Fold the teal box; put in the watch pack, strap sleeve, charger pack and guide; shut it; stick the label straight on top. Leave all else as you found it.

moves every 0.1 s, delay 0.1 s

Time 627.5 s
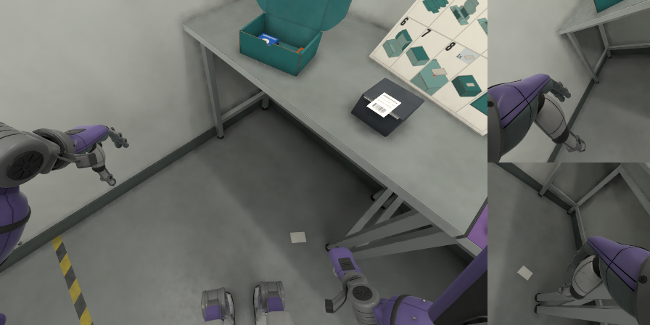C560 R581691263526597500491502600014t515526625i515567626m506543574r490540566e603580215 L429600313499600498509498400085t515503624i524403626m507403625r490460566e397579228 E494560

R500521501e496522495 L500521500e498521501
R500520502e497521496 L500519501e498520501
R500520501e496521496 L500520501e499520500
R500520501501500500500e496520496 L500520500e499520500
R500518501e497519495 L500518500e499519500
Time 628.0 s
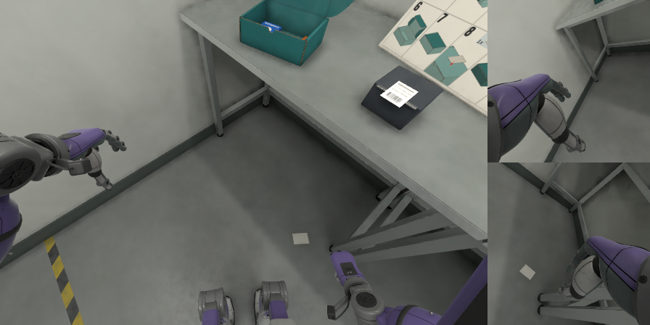C560 R581690260526597500491502600014t515526625i515567626m506543574r490540566e602579210 L429599310499600498509498400085t515503624i524403626m507403625r490460566e397578225 E494560

R500519501e495520495 L500519500e499519500
R499520501e495520495 L500519500e499518499
R500518501e496519496 L500518501e499518500
R500519501e495519496 L500518501501500500500e499518499
R500520500e494520495 L500520500e499518499
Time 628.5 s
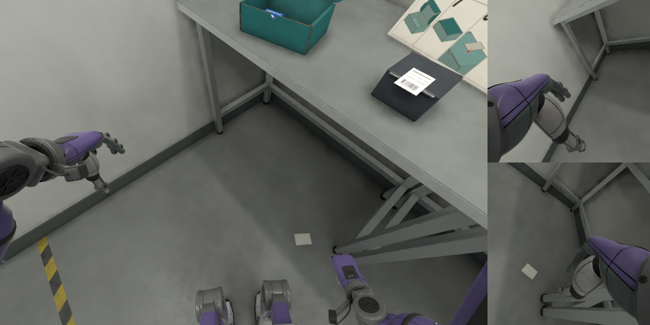C560 R581690259526597501491502600014t515526625i515567626m506543574r490540566e600578206 L430599308499600499509499400085t515503624i524403626m507403625r490460566e396576223 E494560

R500521501e493521495 L500521500e499519499
R500519500e494520495 L500519500e499519500
R500521500e493521494 L500520500e499519500
R500522501e491522494 L500521500e499520500
R500522501501500500500e490522493 L500521501e500520500
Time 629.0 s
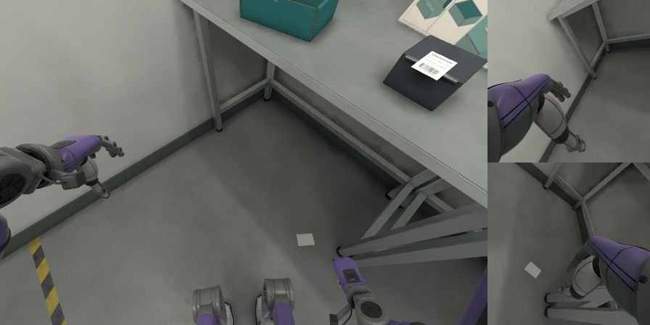C560 R581690256526597501491502600014t515526625i515567626m506543574r490540566e596580200 L430599305499600499509499400085t515503624i524403626m507403625r490460566e396576220 E494560

R500519501e490520492 L500520501e499519500
R500514501e492517491 L500515500e498517502
R499510501e492513491 L500510500e497512502
R500506501e491508492
hold
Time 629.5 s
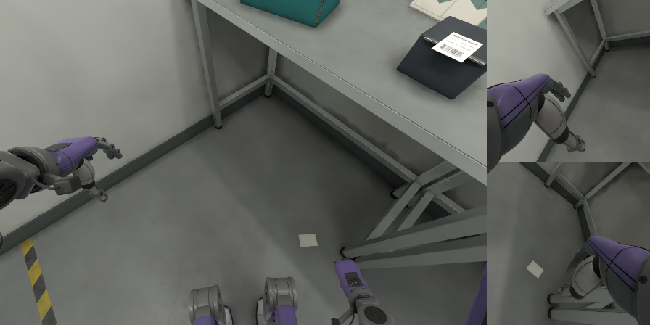C560 R581688255525597501491501600014t515526625i515567626m506543574r490540566e591579193 L430597303499600500509500400085t515503624i524403626m507403625r490460566e395575219 E494560

hold
L500501500500500500500
hold
hold
R500502500e496502497 L500503500
R500505499e491506494 L500506500
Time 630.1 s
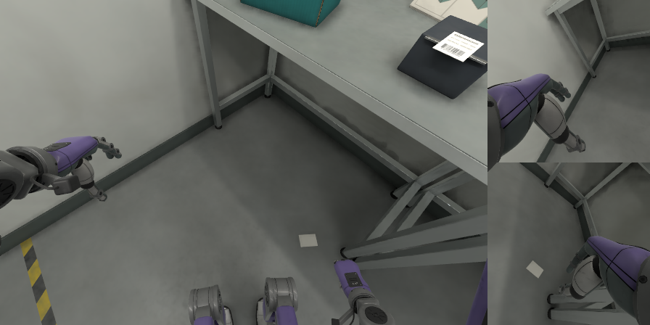C560 R581689255526597502491501600014t515526625i515567626m506543574r490540566e591579193 L430597303499600500509500400085t515503624i524403626m507403625r490460566e395575219 E494560

R500509499e488510493 L500511499e500508499
R500514499e488515494 L500515500e499513499
R500519499e487519494 L500519500e499517500
R500523499e484523495 L500523500e499521500
R500526500e481526496 L500527500e500522499
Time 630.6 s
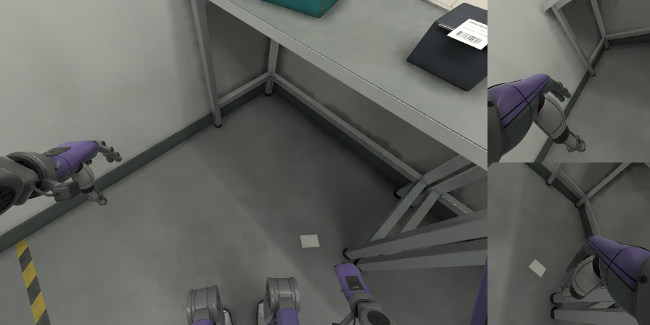C560 R582689252525597501491501600014t515526625i515567626m506543574r490540566e583580187 L430598301499600499509499400085t515503624i524403626m507403625r490460566e395574216 E494560

R500527500e481526497 L500529501499500500500e500522500
R500523500e485523498 L499528501498500500500e499521501
R500521500e488521498 L499527501498500500500e499521502
R500521500499500500500e488521499 L500528500498500499500e500522502
R500521500e487522499 L500530500498500499500e500523502
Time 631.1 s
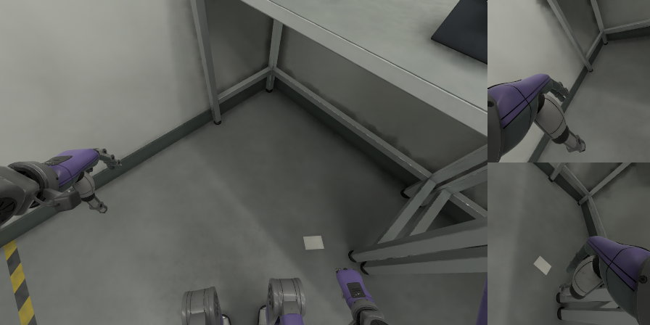C560 R582689248525597501491501600014t515526625i515567626m506543574r490540566e576580183 L430600297500600497509497400085t515503624i524403626m507403625r490460566e395573212 E494560

R500522500e488523499 L500532500497500500500e500524503
R500522500e487522500 L500531501497500500500e500523503
R500520500e490520500 L500528501e500522503
R500520500e489521500 L500528501498500500500e499522503
R500520500e490521500 L500528501498500500500e499522504
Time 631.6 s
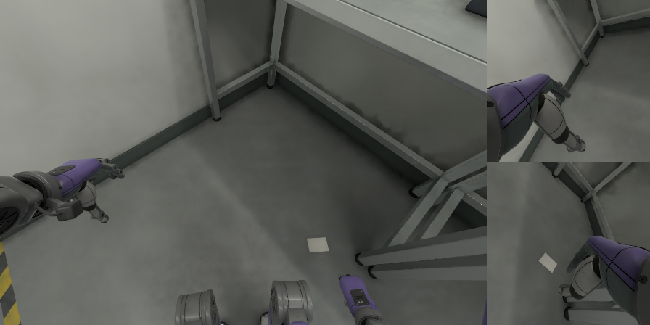C560 R582687244525597501491502600014t515526625i515567626m506543574r490540566e570578178 L431603293500600492509492401085t515503624i524403626m507403625r490460566e396572209 E494560

R499521501e489521501 L500529501498500500500e500523503
R500521501e488522502 L500529501498500500500e500523503
R500521501e488522502 L500529501497500499500e500523503
R500520500e491520502 L500526501e499522504
R500521501e491521503 L500526501498500500500e499522503
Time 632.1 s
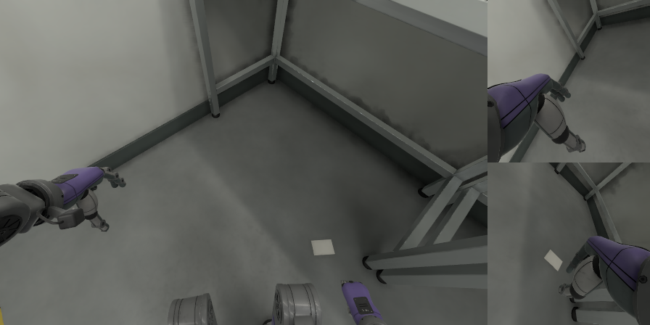C560 R583686240525597501491502600014t515526625i515567626m506543574r490540566e565577175 L431606289501599488509488401085t515503624i524403626m507403625r490460566e396572207 E494560

R500520501501500500500e492520503 L500524501e500520503
R500519501e493519503 L500523502499500500500e499520504
R500520500e492520503 L500522502499500500500e499519504
R500521500e490521505 L499521502499500500500e499519504
R500521501e491521505 L499519502499500500500e500518503
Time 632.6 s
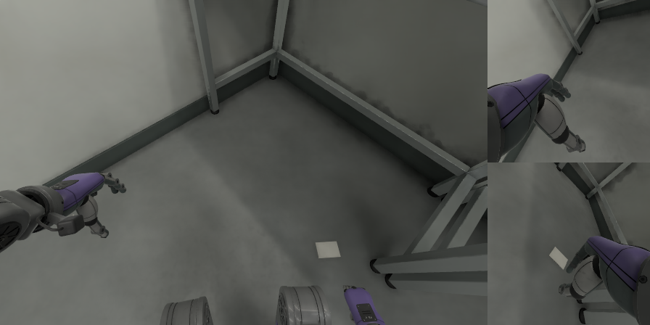C560 R583685237525597502491501600014t515526625i515567626m506543574r490540566e562575173 L431607287501599486509486401085t515503624i524403626m507403625r490460566e396570205 E494560

R500520501e494519505 L500515502e499516504
R500518501e496516504 L500511503e499514504
R500513500e498512503 L500507502e499510503
R500509499e499508502 L500504501e499506501
R500505499
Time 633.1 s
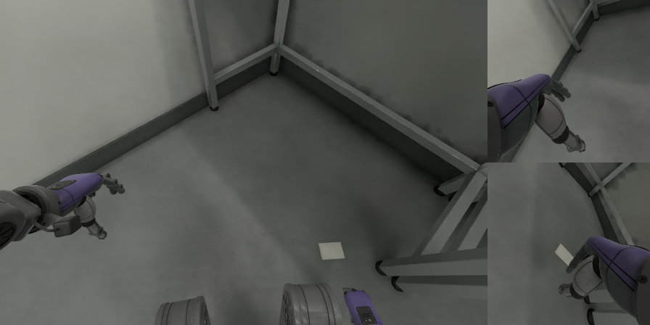C560 R583687235525597502491501600014t515526625i515567626m506543574r490540566e559577174 L431605286501599485509485401085t515503624i524403626m507403625r490460566e396570205 E494560

hold
hold
hold
B501500500
B506495500
B514487500
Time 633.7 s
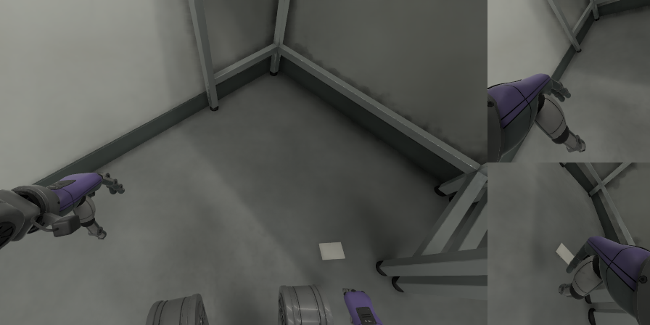C560 R583687235526597502491501600014t515526625i515567626m506543574r490540566e559577175 L431605286501599485509485401085t515503624i524403626m507403625r490460566e396571206 E494560

B520480499
B522478499
B519482500
B510490500
hold
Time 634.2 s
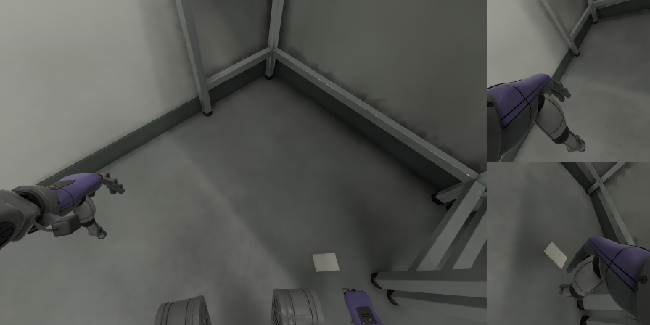C560 R583687235525597501491501600014t515526625i515567626m506543574r490540566e559577174 L431605286501599485509485402085t515503624i524403626m507403625r490460566e395570205 E494560

hold
hold
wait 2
R500500500i500501500
Rt500494501i500507501
Rt500485502i500516502
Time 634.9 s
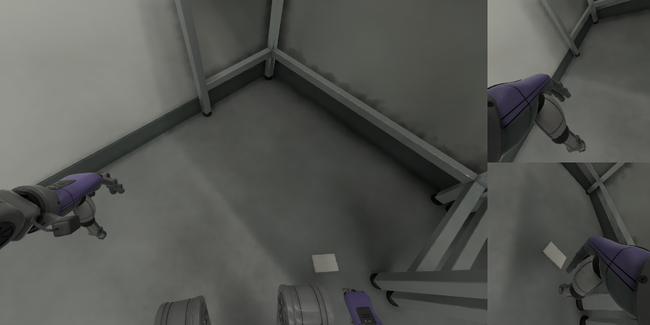C560 R583687235525597501491501600016t515525625i515569626m506543574r490540566e559577175 L431605286501599485509485402085t515503624i524403626m507403625r490460566e395571206 E494560

Rt500472500i499524501
Rt500470498i500529497
Ri501522496
Ri501513497
Rt500493498
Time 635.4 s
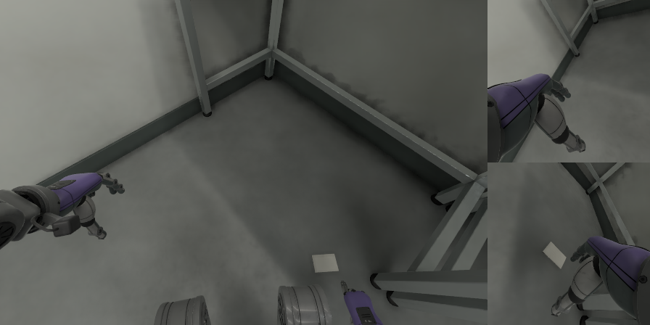C560 R583687235525597501491501600065t515493624i515602624m506543574r490540566e559577175 L431605286501599485509485402085t515503624i524403626m507403625r490460566e395571206 E494560

Ri500502500
hold
Rt500499500
Re506499500
hold
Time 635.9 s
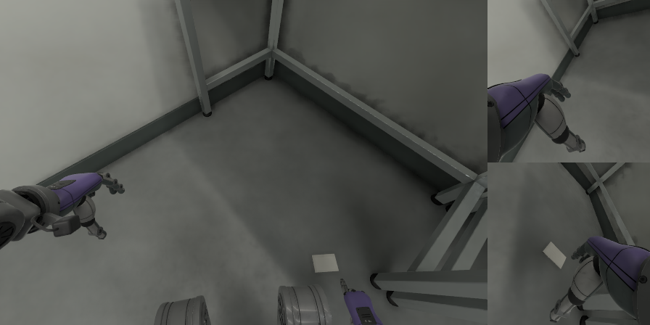C560 R583687235525597502491501600072t515487623i515606624m506543574r490540566e559577175 L431605286501599485509485402085t515503624i524403626m507403625r490460566e395571206 E494560

Re507498500
hold
hold
Re506499500
hold
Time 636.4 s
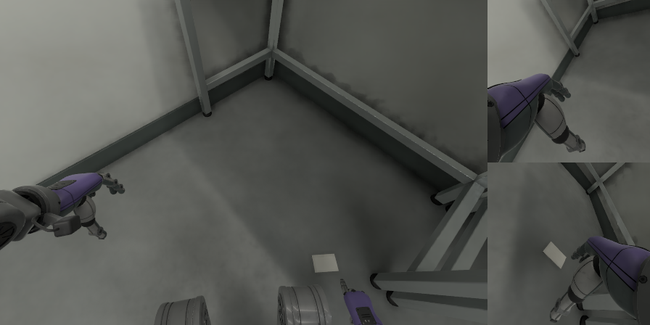C560 R583687235525597502491501600071t515488623i515605624m506543574r490540566e562577174 L431605286501599485509485402085t515503624i524403626m507403625r490460566e396571206 E494560

hold
Re504499500
hold
hold
Re505499500
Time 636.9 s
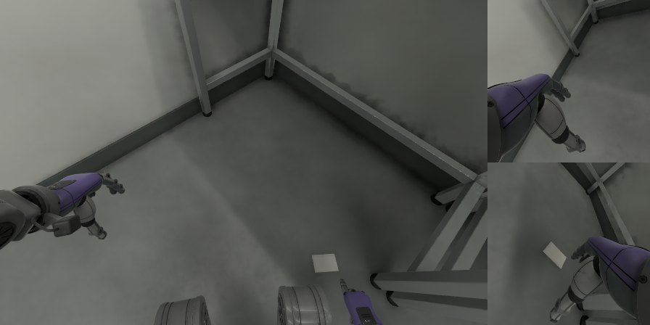C560 R583687235525597501491501600071t515488623i515605624m506543574r490540566e564576174 L431605286501599485509485402085t515503624i524403626m507403625r490460566e395571206 E494560

hold
Re506499500
hold
Re507499501
hold
